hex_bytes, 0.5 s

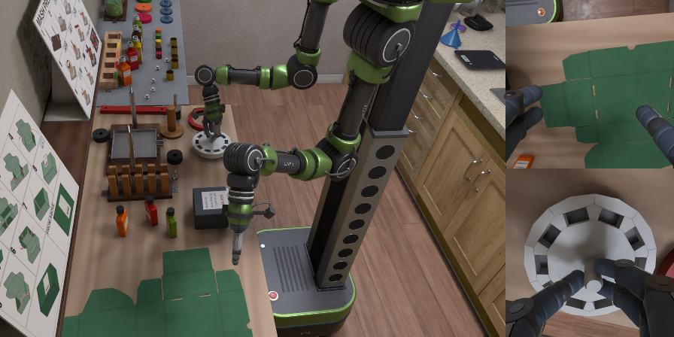R -55 1105 1309, 0 100 0, -51 -1 86, 7, tips 0 -12 145, 12 13 146, -12 11 147. L 41 927 688, 0 100 0, -1 0 -100, 90, tips 0 54 145, 12 -53 147, -12 -53 147. Base. Camera 1170, 6 69 72, 100 -9 0

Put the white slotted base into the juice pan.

8077F87EE800800800FFF80081B7F88007D27F58007DE7F0800800800800800800491800800800800800800800800800800800800
